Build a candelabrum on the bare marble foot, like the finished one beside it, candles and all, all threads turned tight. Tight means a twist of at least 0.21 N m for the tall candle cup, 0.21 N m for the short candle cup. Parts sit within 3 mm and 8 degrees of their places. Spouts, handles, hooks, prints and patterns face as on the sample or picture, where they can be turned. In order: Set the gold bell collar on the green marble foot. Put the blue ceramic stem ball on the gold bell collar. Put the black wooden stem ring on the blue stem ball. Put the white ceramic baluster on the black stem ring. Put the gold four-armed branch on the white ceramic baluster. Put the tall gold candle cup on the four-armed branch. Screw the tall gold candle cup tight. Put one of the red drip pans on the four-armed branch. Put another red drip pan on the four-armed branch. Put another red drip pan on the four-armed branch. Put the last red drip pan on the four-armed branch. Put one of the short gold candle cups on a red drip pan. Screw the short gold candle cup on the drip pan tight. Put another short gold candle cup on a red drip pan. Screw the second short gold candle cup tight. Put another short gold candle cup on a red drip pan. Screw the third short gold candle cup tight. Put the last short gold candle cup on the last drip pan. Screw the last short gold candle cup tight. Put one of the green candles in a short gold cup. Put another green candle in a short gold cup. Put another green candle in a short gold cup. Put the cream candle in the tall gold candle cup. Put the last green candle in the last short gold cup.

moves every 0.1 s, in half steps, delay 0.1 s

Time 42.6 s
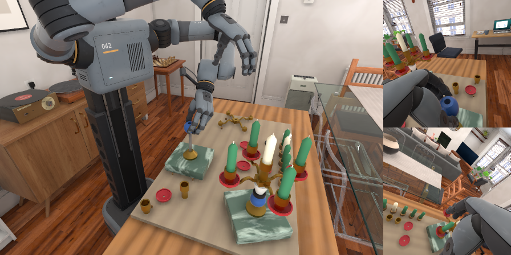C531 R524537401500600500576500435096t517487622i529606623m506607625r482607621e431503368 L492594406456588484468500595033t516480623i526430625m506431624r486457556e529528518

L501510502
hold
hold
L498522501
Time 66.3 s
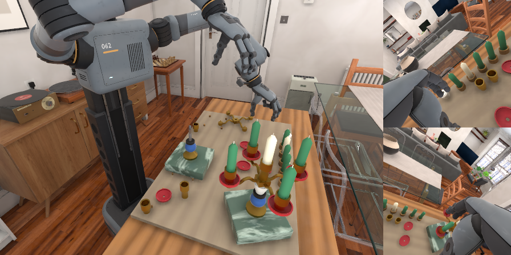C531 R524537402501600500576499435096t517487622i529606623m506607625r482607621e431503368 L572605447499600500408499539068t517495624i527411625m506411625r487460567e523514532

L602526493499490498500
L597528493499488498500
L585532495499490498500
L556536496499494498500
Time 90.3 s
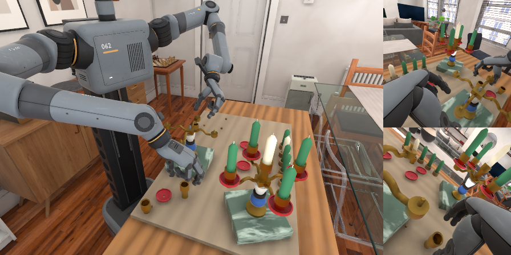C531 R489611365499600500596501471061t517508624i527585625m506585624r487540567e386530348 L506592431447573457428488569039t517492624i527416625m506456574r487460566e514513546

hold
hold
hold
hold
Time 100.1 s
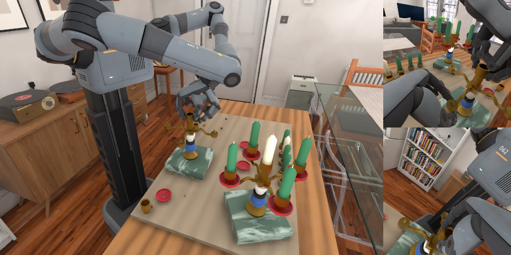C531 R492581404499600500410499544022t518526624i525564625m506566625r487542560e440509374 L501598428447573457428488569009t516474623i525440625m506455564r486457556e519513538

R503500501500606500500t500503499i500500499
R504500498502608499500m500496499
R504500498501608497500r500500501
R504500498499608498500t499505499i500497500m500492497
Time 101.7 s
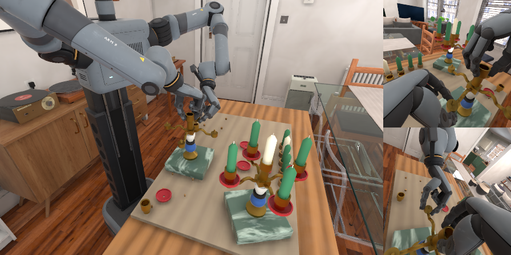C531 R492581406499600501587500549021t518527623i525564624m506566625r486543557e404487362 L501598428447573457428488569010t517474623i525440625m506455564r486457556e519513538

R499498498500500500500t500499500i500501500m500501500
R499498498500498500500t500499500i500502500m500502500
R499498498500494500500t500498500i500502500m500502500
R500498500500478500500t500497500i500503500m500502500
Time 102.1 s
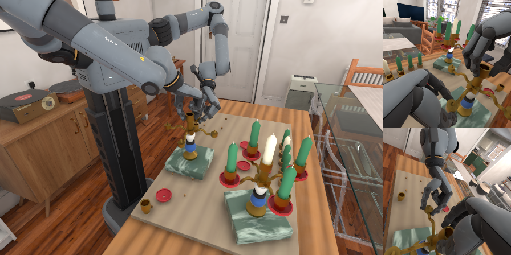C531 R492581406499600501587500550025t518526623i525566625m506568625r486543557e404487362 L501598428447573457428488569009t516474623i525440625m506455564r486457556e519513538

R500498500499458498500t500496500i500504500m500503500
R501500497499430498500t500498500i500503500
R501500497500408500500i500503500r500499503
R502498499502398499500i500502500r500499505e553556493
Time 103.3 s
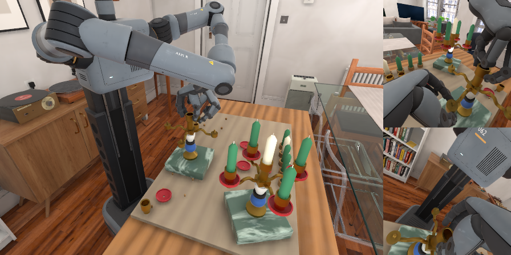C531 R492580405500600501419499558033t517522623i526571625m506571625r487540566e434511368 L501598428447573457428488569009t516474623i525440625m506455564r486457556e519513538

R499500498497396499500
R501498497497394499500
R501500497497394499500
R502500499497394499500e507458530
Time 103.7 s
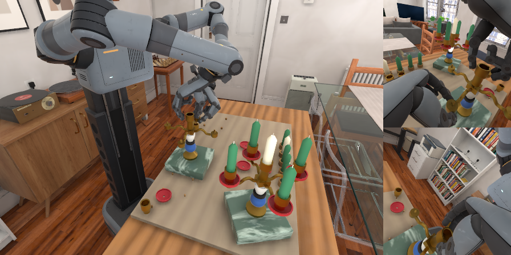C531 R492580405500600501401500483033t517522623i526571625m506571625r487540566e442508378 L501598428447573457428488569009t516474623i525440625m506455564r486457556e519513538

R502498499499394498500
R500498500500396500500
R499500498500396500500
R501500497499396498500
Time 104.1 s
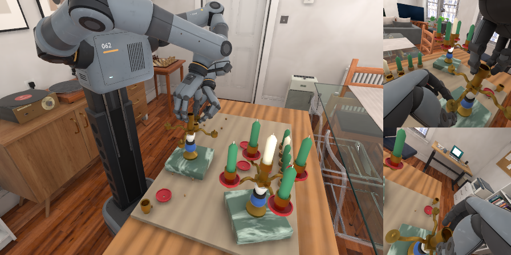C531 R493580405499600501443500418033t517522623i526571625m506571625r487540566e442499381 L501598428447573457428488569009t516474623i525440625m506455564r486457556e519513538

R502500499500396500500e460458482
R500500500500396500500
R498500501502396499500t500501500
R498498501502396499500
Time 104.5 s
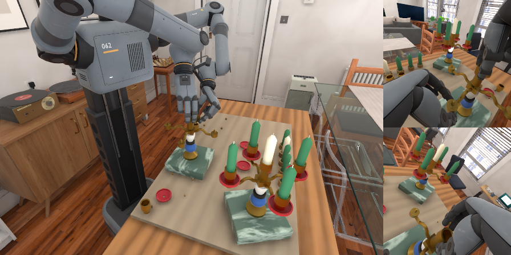C531 R493581405500600500520500402033t517521623i526571625m506571625r487540566e433491377 L501598428447573457428488569009t516474623i525440625m506455564r486457556e519513538

R500498500502398499500e425488451
R500500500502398499500
R498502501502398499500
R497502499502406499500
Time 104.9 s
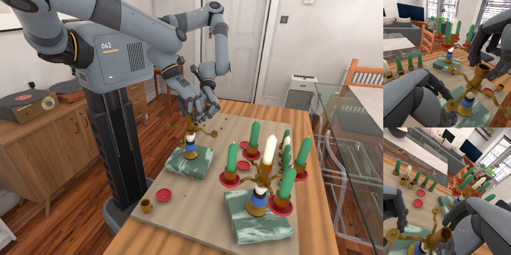C531 R493580405500600500583500445033t517522623i526571625m506571625r487540566e417489367 L501598428447573457428488569009t516474623i525440625m506455564r486457556e519513538

R497502499503416501500e440514470
R501500497503436501500
R504498498502468499500
R502500499
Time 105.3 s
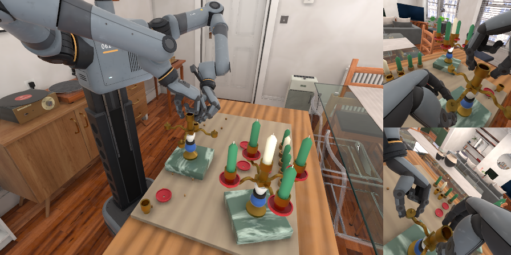C531 R493580405500600500600500497033t517522623i526571625m506571625r487540566e404492359 L501598428447573457428488569009t516474623i525440625m506455564r486457556e519513538

hold
hold
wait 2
R499502498
hold
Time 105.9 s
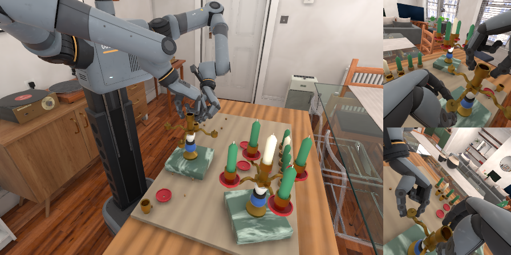C531 R493580405500600500600500498033t517522623i526571625m506571625r487540566e403493359 L501598428447573457428488569009t516474623i525440625m506455564r486457556e519513538

hold
hold
R501498502500502500500t500505500i500495500m500494500
R500498504499506498500 Lt505482495
R500500504499522498500i500495500e516482514
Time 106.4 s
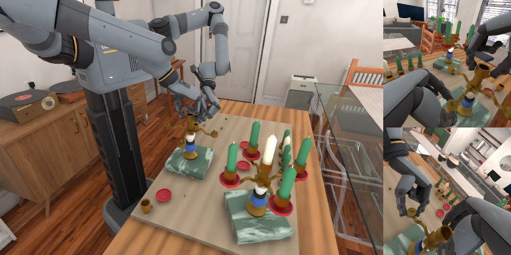C531 R493580405500600500600500498031t517523623i526570625m506570625r487540566e403493359 L501598428447573457428488569009t516474623i525440625m506455564r486457556e519513538

R501500502498542501500t501500500i500499500m500499499
R501500502499568503500t501510498i500495499m500496498r500500499
R503500501498592501500t502520494i499491497m500491496r500500497
R502500499497604499500t502524492i499488496m500489495e582482555
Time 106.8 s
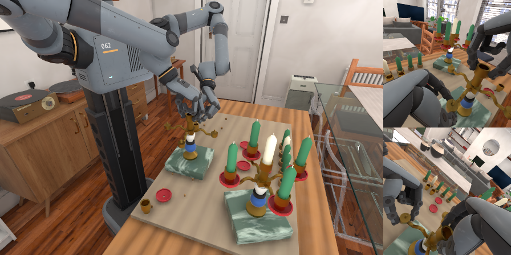C531 R493580405499600500594501467024t517526623i525567625m506566624r487540566e410489363 L501598428447573457428488569010t517474623i525440625m506455564r486457556e519513538

R504498498497606499500t503521493m500491496r500500497
R504498498498606501500i499489497m500490497r500500497
R503498496498606501500t503520494i499490497m500491497
R501498497498606501500i499491498r500500497e563520544
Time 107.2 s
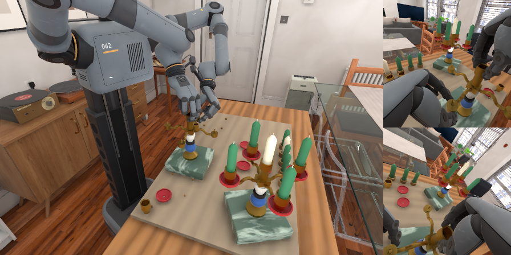C531 R493581406500600500543500410020t516527623i525565624m506564624r487540563e427488374 L501598428447573457428488569010t517474623i525440625m506455564r486457556e519513538

R501498497498606501500t503518495i499492498m500493497r500500497
R501498497500606500500t503516496i499493498m500494498
R501498497500606500500t503514496i500494498m500495498r500501497
R499498498500604500500t503512497i500495498m500495498
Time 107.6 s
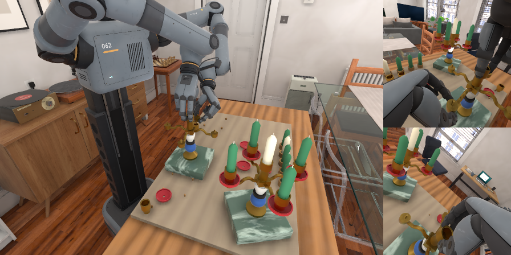C531 R493581406500600500465500406021t516527623i525565624m506564624r487540559e439494382 L501598428447573457428488569010t517474623i525440625m506455564r486457556e519513538

R499498498500606500500t503511498i500496499m500496499
R499498498500606500500r500501499e509536491
R499498498500606500500t502513497i500494499m500495498
R497498499500606500500r500501499
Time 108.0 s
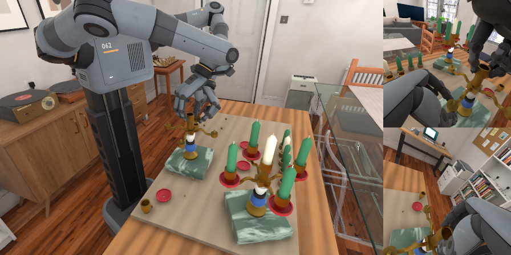C531 R493581406500600500409500459022t516527623i525566624m506564625r487542557e443503382 L501598428447573457428488569010t517474623i525440625m506455564r486457556e519513538

R497498499502606499500t502511497m500495498
R497498499502606499500t502510498i500495499m500496499
R496498500502606499500t502509498i500496499m500497499e456508448
R496498502502606499500
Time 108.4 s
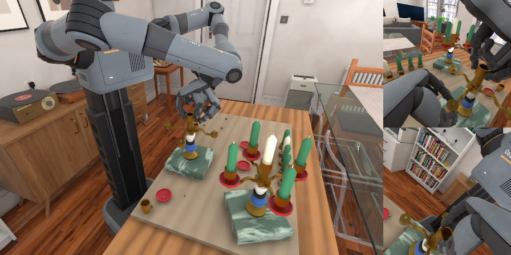C531 R493581406500600499407501536021t516527623i525565625m506564624r486543556e440509374 L501598428447573457428488569010t517474623i525440625m506455564r486457556e519513538

R496500502502606499500t502509498i500497499
R496498502502606499500t502508498i500498499m500498499
R497498504502606499500e419484451 L498498501
R497500504502608499500t503510498
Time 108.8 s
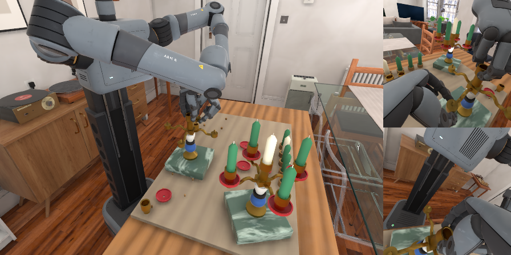C531 R492581406500600498460501592022t516526624i525565624m506564624r486543556e426509363 L501598428447573457428488569010t517474623i525440625m506455564r486457556e519513538

R497498504502608499500t503513497i500496499m500497499
R497498504502606499500t503516496i500495499m500496498
R496500505501606497500m500495498e435446500
R496498506501606497500t504516496
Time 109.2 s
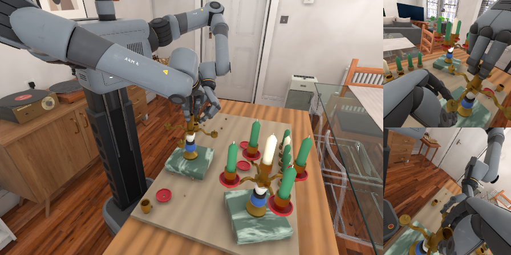C531 R493581406499600499538502593022t515526623i525565624m506564624r486543556e410502356 L501598428447573457428488569010t517474623i525440625m506455564r486457556e519513538

R498498505501598497500
R498498505501562497500
hold
R498498505500504500500
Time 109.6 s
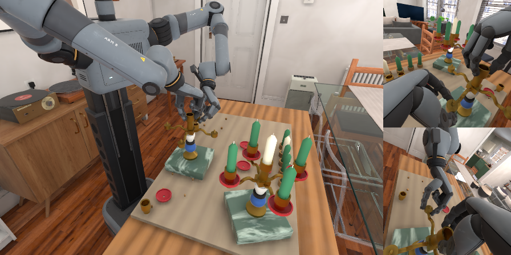C531 R492581406500600500586500550021t515527623i525565624m506564624r486543556e404487363 L501598428447573457428488569010t517474623i525440625m506455564r486457556e519513538

Rt505514497m500494498
hold
Rt504511498i500496499m500495499 Lt505481495i498520492
R499498503t501504500i500499500m500498500
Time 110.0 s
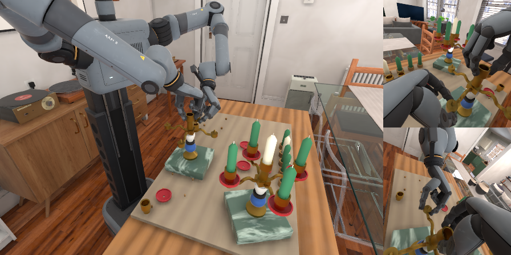C531 R493581406500600500587500548021t516527623i525565624m506564624r486543556e404486363 L501598427447573457428488569010t517474623i525440625m506455564r486457556e519513538

R500496500t500499500i500501500m500501500
R500496500500498500500i500501500 Lt505482495i499519492
R501498502500494500500t500498499i500502499m500502499
R500498500500478500500t500498500i500502500m500502500 Lt504483496i498517493
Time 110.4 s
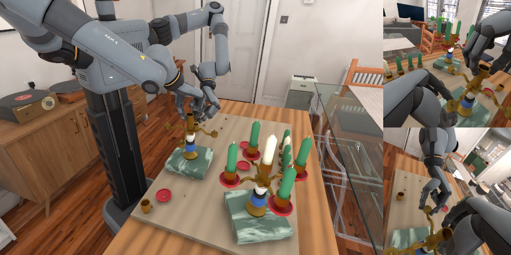C531 R493580406499600500587501550025t515525624i525566625m506566625r486543556e404486363 L501598428447573457428488569010t517474623i525441625m506455564r486457556e519513538

R500500500500458500500t500497500i500504500m500504500 Lt504484496
R499500498502430499500
R499500498502408499500t501499500m500503500r500499503 Li499516493
R501500497502398499500i500502500m500502500r500498506
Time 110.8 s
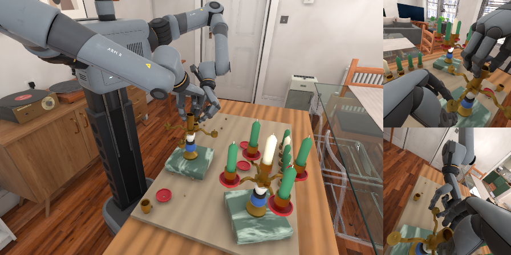C531 R492580406499600500560501580031t515522623i526570624m506569624r486543556e405496357 L501598428447573457428488569010t517474623i525441625m506455564r486457556e519513538

R502500499502396499500r500498508e570544509 Lt504485496
R500500500500394500500t501500500m500501500 Lt504482495i498517493
R500500500500394500500r500500505 Lt504480494i498519492
R500500500500396500500r500500503 Lt504479494
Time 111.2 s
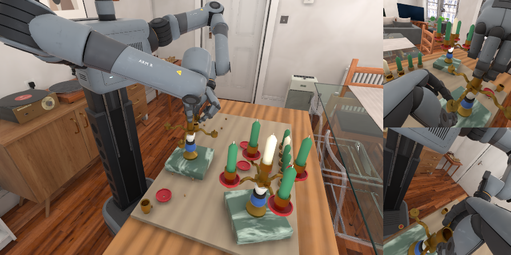C531 R492580405500600500485500599033t516522623i526571624m506571624r487540564e418507358 L501598428447573457428488569010t517474623i525441625m506455564r486457556e519513538

R500500500498396501500 Li498520491
R500500500498394501500e573498559
R500500500498394501500
R502500499497396499500
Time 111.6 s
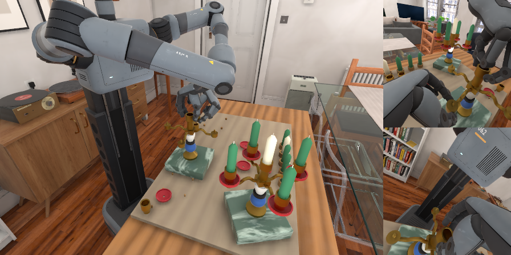C531 R492580405500600501419499558033t517522623i526571624m506571624r487540566e434510368 L501598428447573457428488569010t516474623i525441625m506455564r486457556e519513538

R502500499497396499500
R500500500497394499500
R499500498497394499500
R501500497497394499500e507458530
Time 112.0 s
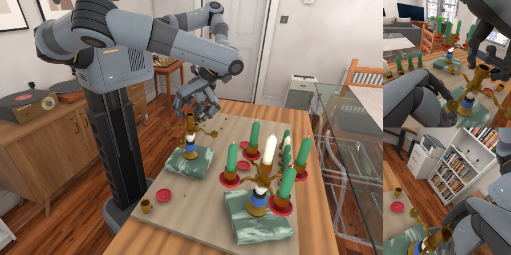C531 R492581405500600501401500483033t517522623i526571624m506571624r487540566e443508378 L501598428447573457428488569010t516474623i525441625m506455564r486457556e519513538

R502498499497394499500
R500498500499396498500
R500500500500396500500
R500500500500396500500
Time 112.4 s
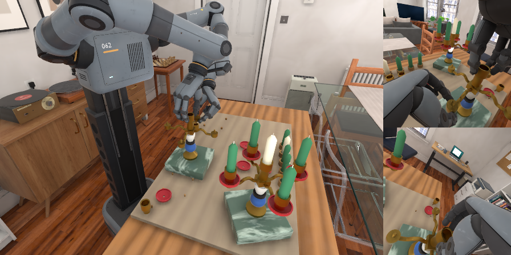C531 R493581405500600500443500418033t517522623i526571624m506571624r487540566e442499382 L501598428447573457428488569010t517474623i525441625m506455564r486457556e519513538

R501498502500396500500e461458484
R501498502500396500500
R498500501500398500500
R498500501502398499500
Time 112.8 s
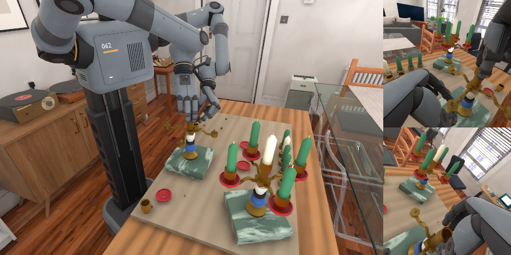C531 R493580405500600500520500402033t517522623i526571624m506571624r487540566e433490378 L501598428447573457428488569010t517474623i525441625m506455564r486457556e519513538

R498500501502396499500e425488451
R498500501500396500500
R498500501500398500500
R498502501503406501500
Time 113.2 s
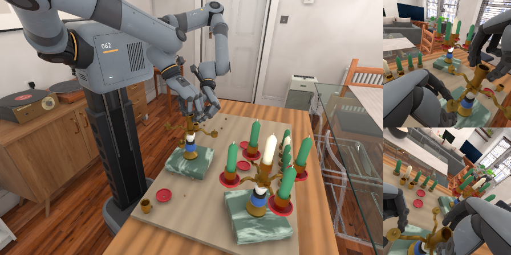C531 R493580406500600499584500445033t517522623i526571624m506571624r487540566e418488368 L501598428447573457428488569010t517474623i525441625m506455564r486457556e519513538

R499502498503412501500e436512467
R501500497502436499500
R504498498502472499500
R502500499
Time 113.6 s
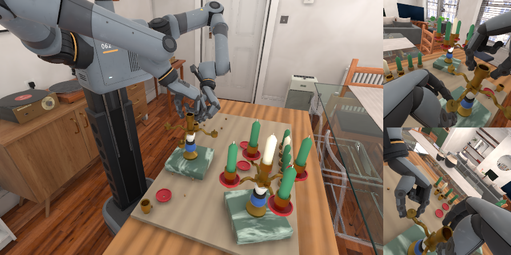C531 R493580405500600499600500498033t517522623i526571624m506571624r487540566e405491360 L501598428447573457428488569010t516474623i525441625m506455564r486457556e519513538

hold
hold
Rt500505500i500496500m500495500
R500502500500506500500 L502500499
R500502500500522500500i500496500m500495500
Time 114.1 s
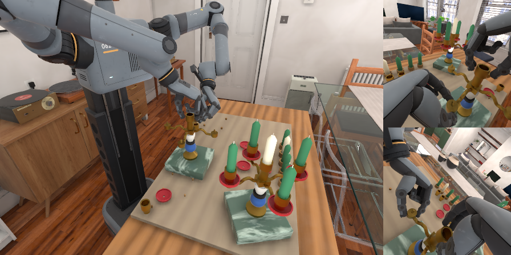C531 R493580405500600500600500498031t517523623i526571624m506571625r487540566e404491360 L501598428447573457428488569010t516474623i525441625m506455564r486457556e519513538

R503500501500542500500t500501500m500499500 Lt505481495i498519492
R503500501500570500500t501507499i500498500m500497499e549476534
R503500501498594501500t502518495i499493498m500493497r500500497
R503498501498604501500t503528490i499488496m500488495
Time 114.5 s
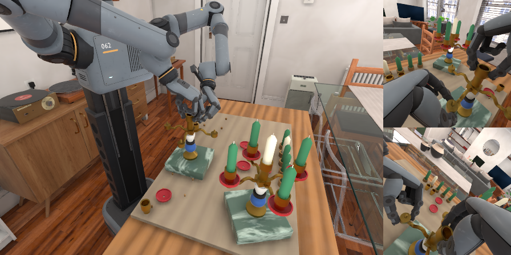C531 R493581405500600501594501467025t516525624i525567624m506566624r487540566e410488363 L501598427447573457428488569010t516474623i525441625m506455564r486457556e519513538

R504498498497606499500t504525491m500490496r500500497e583492557 L503500501
R504498495497606499500t504524492i499488497m500489496r500500497
R504498495498606501500t505523493m500490497r500500497
R504498495498606501500t504522493i499491498m500492497
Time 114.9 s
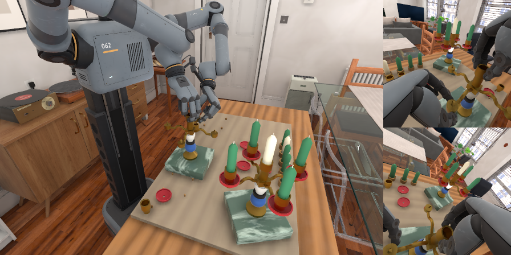C531 R493581406500600501543501410020t515528623i525565624m506563623r487540563e427487375 L501598428447573457428488569010t517474623i525441625m506455564r486457556e519513538

R503498496498606501500t504520494i499493498m500493497r500500497e553526538
R502498495498606501500t504516496i500495498m500495498
R502498495498606501500t504513497i500496499m500497499r500501497
R502498495498606501500t504511498i500497499
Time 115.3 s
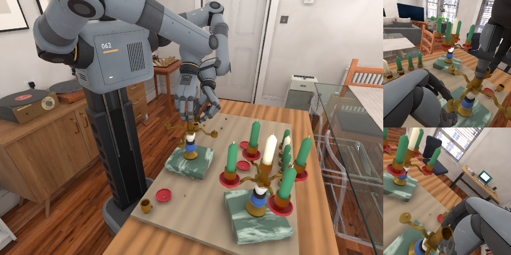C531 R493581406500600500466501406021t515527623i525565624m506563624r487540559e439493382 L501598428447573457428488569010t517474623i525440625m506455564r486457556e519513538

R500498496500606500500t504510498m500498499
R500498496500606500500i500497499r500501499
R500498496500606500500t504509498e502534481
R500498496500606500500t503510498m500497499r500501499 Lt504485496i499516494
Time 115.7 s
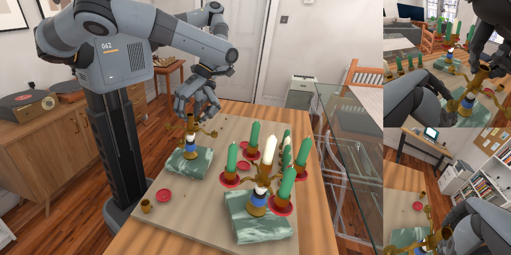C531 R493581406500600500409500458022t515527623i525566624m506564624r487542557e444503382 L501598428447573457428488569010t517474623i525440625m506455564r486457556e519513538

R498498496500606500500t503512497i500495499m500495498 Lt503491498i499510496m500500499
R498498496501606502500t503514497i499494499m500494498 Li499509497
R498498496501606502500 Lt503492498
R496498497502608499500i499493499m500493498e445498445 Lt503491498
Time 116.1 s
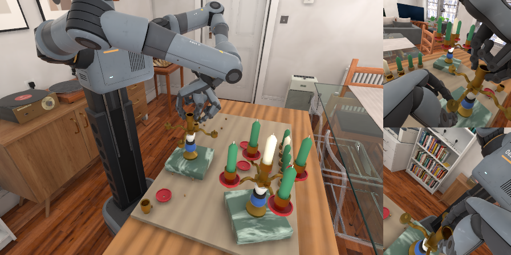C531 R493581405500600499406500535021t516527623i525566624m506564624r486542556e440509374 L501598428447573457428488569010t517474623i525440625m506455563r486457556e519513538

R496498500502606499500t503513497m500494498 Lt503489498i499511496
R496498500500606500500t503512497i499494498 Lt503486497i499513495m500500501
R497500499500606500500t503510498i500496499m500496499 Lt503484496i498516494
R498500501502608499500t503508498i500497499m500497499 Lt504482495i499518493
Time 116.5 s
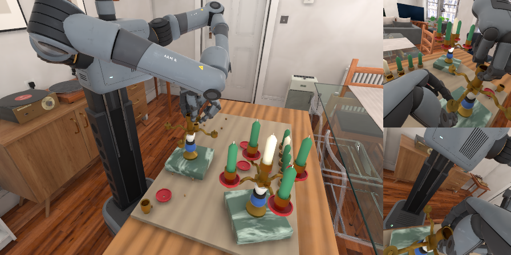C531 R493581405500600499460501592021t516527624i525566625m506564624r486542556e427508363 L501598428447573457428488569010t517475623i525440625m506455563r486457556e519513538

R498498501502606499500t502506498i500498499m500498499r500500501 Lt503488497i499511496
R498500501502606499500t502506499 Lt503490498i499510497
R498500501500606500500t502507499i500497499r500500502e435444500
R499498503500606500500t502511498i500495499m500496499 Li499509497
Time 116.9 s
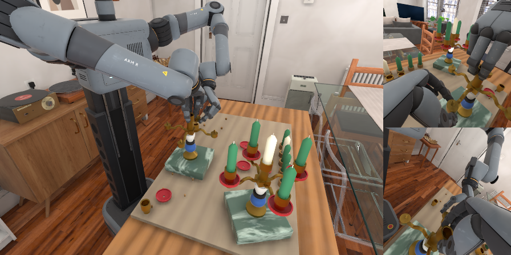C531 R493581405499600499538501593022t516527623i525566624m506564624r486542557e410502356 L501598427447573457428488569010t517475623i525440625m506455564r486457556e519513538

R499498503499600498500t503516496i499493499m500493498
R499498503501562497500r500500499 Lt503490498
R499498503501522497500t503515496 Li499508497
Rt503512497i500495499m500495498
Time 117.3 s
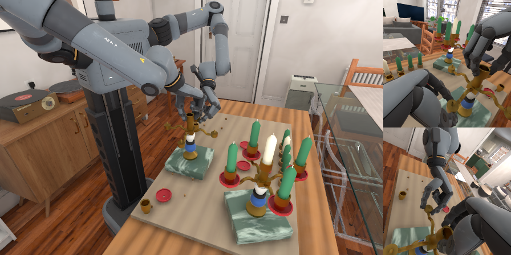C531 R493581406500600500586500550021t516527624i525566625m506564624r487542558e404486363 L501598428447573457428488569011t517475623i525440625m506455564r486457556e519513538

Rt503510498i500496499r500500499
Rt502507499i500497499m500497499 Lt503489498i499510497
R501498502t500502500i500499500m500499500 Lt503486497i499512496
R500498500t499500500i500501500m500501500r500500501 Lt502490498i499509497
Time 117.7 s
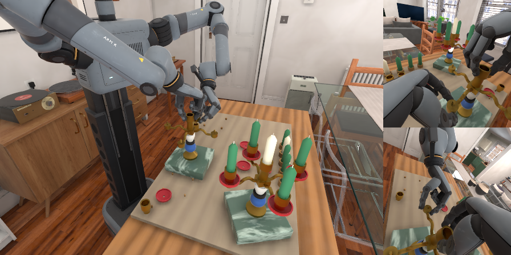C531 R493581406500600500587500549022t516527624i525566625m506564624r486542557e404486363 L501598428447573457428488569011t517475623i525440625m506455564r486457556e519513538

R500498500500498500500t500499500
R500498500500494500500t500499500i500502500m500502500
R500498500500478500500t500498500i500503500m500503500
R500500500500458500500t500496500i500505500m500506500r500499501
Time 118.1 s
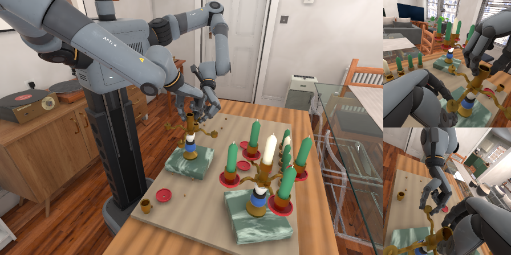C531 R493581406500600500585500553026t516524624i525567625m506566625r487542558e404487363 L501598428447573457428488569011t517475623i525440625m506455564r486457556e519513538

R499500498500430500500t501496499r500499504 Lt502491498i499509497
R499500498500408500500t501498500i500502500r500498506
R501502497502398499500t501500500r500499506
R500500500503396501500r500499505e570544509
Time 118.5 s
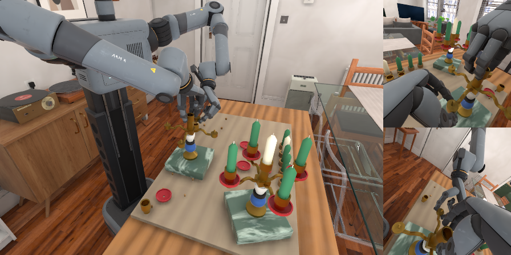C531 R492581405500600499543500590034t516521624i526572625m506571625r487541562e407500356 L501598428447573457428488569011t517475623i525440625m506455564r486457556e519513538

R500500500500394500500
R501500502500394500500r500500502
R500500500500396500500
R499500498498396501500
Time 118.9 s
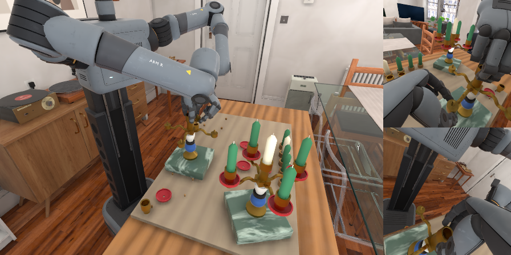C531 R492581405500600501466499594033t517522624i526572625m506572625r487540566e423508360 L501598428447573457428488569011t517475623i525440625m506455564r486457556e519513538

R499500498498394501500e572502558
R500500500497394499500
R500500500497396499500
R500500500497396499500
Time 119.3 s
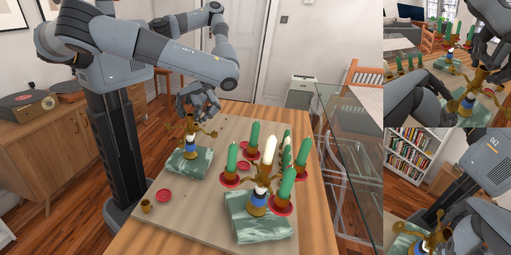C531 R492581405500600501409500541033t517522624i526572625m506572625r487540567e437510371 L501598428447573457428488569011t517475623i525440625m506455564r486457556e519513538

R502500499497394499500e529470548
R501500497497394499500
R499498498497396499500
R500498500497396499500
